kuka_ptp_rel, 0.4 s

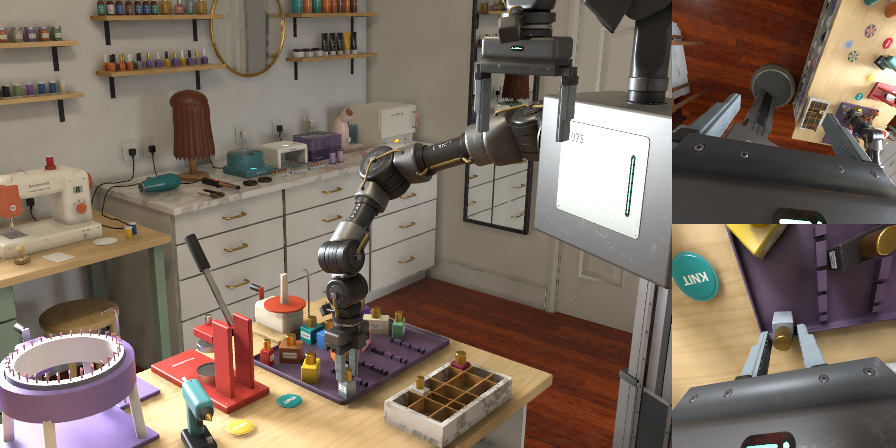R joints 62 52 -109 83 -47 -12 0, 428 -442 64, 0 0 -100, -87 -49 0, 36. L joints 161 16 -123 105 -65 63 -160, 401 149 724, 0 0 -100, 45 -89 0, 110. Torso joints 914. Base. Camera 981 989 881, -33 -90 -28, -94 35 -1

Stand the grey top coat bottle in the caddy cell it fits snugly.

R: PTP_REL {A1 -0.11, A2 -0.24, A3 0.00, A4 -0.35, A5 0.02, A6 0.15, A7 -0.04}
R: GRIP(0.0)
L: PTP_REL {A1 -0.07, A2 -0.10, A3 -0.08, A4 -0.14, A5 0.00, A6 0.01, A7 -0.10}
